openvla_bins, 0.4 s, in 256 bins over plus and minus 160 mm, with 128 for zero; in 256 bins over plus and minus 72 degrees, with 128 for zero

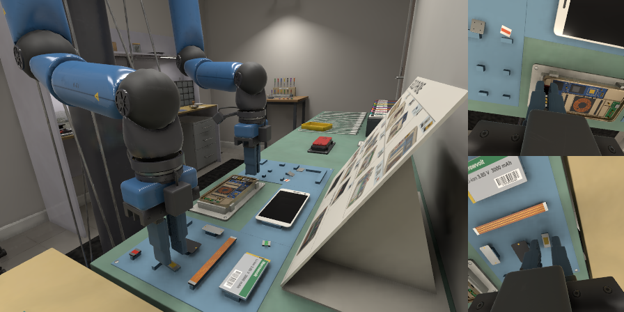R -97 142 385, 4 95 30, -63 26 -73, 20. L 48 33 653, 4 95 31, -50 29 -82, 8. Base. Camera 282, -4 -95 -30

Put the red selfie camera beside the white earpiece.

128 128 128 128 128 128 54 126 130 126 128 128 128 19 128 128 128
